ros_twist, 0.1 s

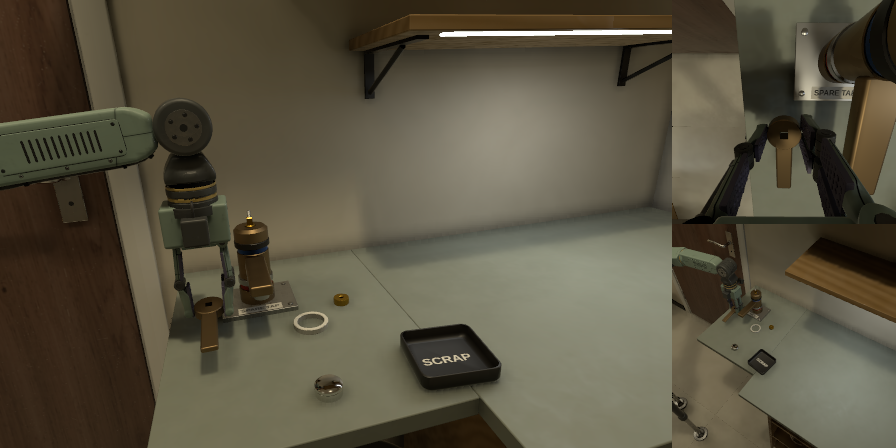R 618 -53 60, 1 1 -100, 25 -97 -1, 40. Camera 86 -233 339, 95 -1 -31, -3 -100 -4

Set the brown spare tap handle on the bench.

twist: {linear: {x: -0.006, y: 0.004, z: -0.098}, angular: {x: 0.00, y: 0.00, z: 0.00}}
gripper: {position: 0.032}
